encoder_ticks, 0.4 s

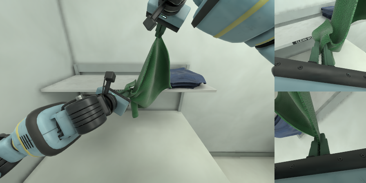R joints 137 16 -69 74 58 -91 -100, 588 -86 1505, 90 1 -44, 20 88 43, 3. L joints 91 30 -60 125 19 -81 39, 535 54 1274, 94 -30 -16, -34 -86 -38, 8. Torso joints 488. Base. Head 0 23. Camera 145 0 1447, 92 0 -39, 0 -100 0
3605,2225,1263,2884,2709,1014,915,3,3083,2385,1369,3475,2260,1122,2491,8,488,0,0,2048,2048,2308

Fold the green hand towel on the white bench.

3642,2166,1242,2795,2711,1011,811,0,3062,2334,1388,3468,2245,1094,2563,6,488,0,0,2048,2048,2309
